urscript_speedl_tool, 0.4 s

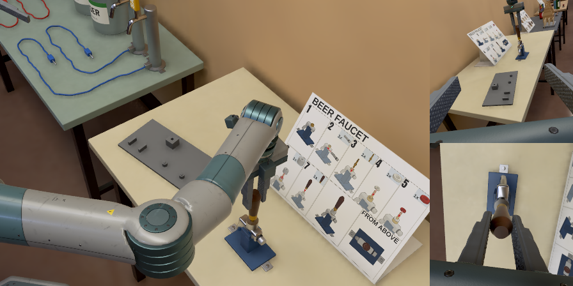R 95 998 750, 0 100 0, 85 0 53, 30. L -577 880 1246, 87 15 -46, -48 9 -87, 128. Base. Camera 1209, 0 73 68, 100 0 0

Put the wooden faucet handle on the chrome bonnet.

speedl(in_tool([0.001, 0.001, 0.000, 0.02, 0.00, 1.95]), a=5) # right
rq_move(207) # right
speedl(in_tool([0.000, 0.000, -0.001, 0.00, 0.00, 0.00]), a=5) # left
rq_move(0) # left
set_base([0.000, 0.000, 0.000])
